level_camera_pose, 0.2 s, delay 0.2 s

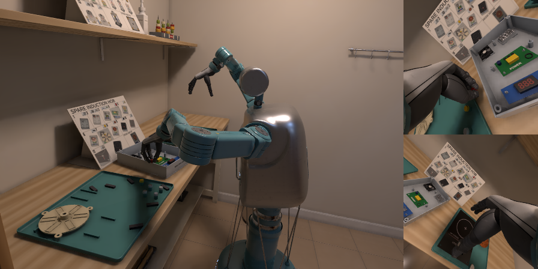R 7 199 1270, 0 100 0, -96 0 27, 96, tips 15 -12 123, 21 106 124, 4 106 125. L -186 442 936, 0 100 0, 95 0 -31, 2, tips 15 -38 124, 24 -53 125, 6 -56 125. Base. Camera 529, 2 32 95, 100 -6 0
R502550567500600500404500527096t500500500i500500500m500500500 L454610484500600500595500469002t500500500i500500500m500500500 B500500500

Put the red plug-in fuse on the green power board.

L460612511500600500589500455001t501492497i499504498m500505498
